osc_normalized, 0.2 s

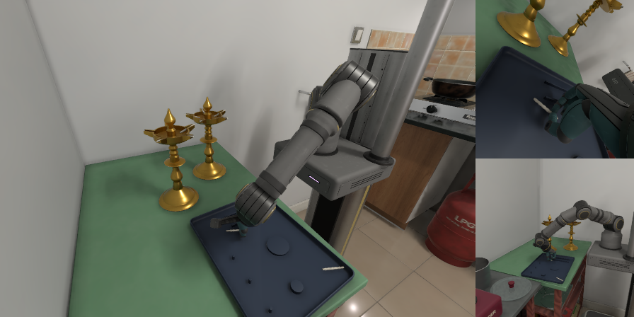R 436 124 9, 1 0 -100, -47 -88 -1, 0, tips 15 32 89, 16 45 91, 6 37 58. Base. Camera 664 483 467, -44 -76 -48, -88 48 4

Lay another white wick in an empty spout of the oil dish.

[0.000, 0.000, 0.046, 0.000, 0.000, 0.000, 1.00, 0.000, 0.000, 0.000, 0.000, 0.000, 0.000, 0.000, 0.000, -0.010, 0.000, 0.000, 0.000]
